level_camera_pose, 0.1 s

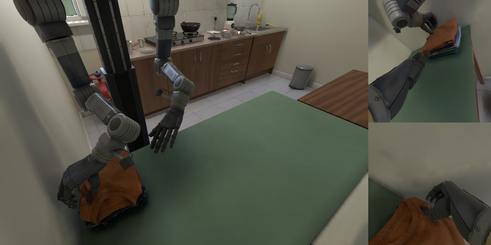R -298 459 242, -22 95 -23, -77 -31 -56, 21, tips 15 29 124, 21 65 125, 4 65 125, -12 65 122, -28 68 110. L -79 480 500, -8 97 -21, 37 23 90, 29, tips 55 -104 74, 27 -143 97, 4 -153 102, -18 -145 97, -40 -123 85. Base. Camera 1354, -1 61 79, 100 2 0
R425615310478595477423469444021t500500500i500500500m500500500r500500500l500500500 L480620375492597479537523590029t500500500i500500500m500500500r500500500l500500500 B500500500

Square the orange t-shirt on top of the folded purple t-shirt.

R425616310478595477423469444021r500501500 Lm500500501r500501501l500501500
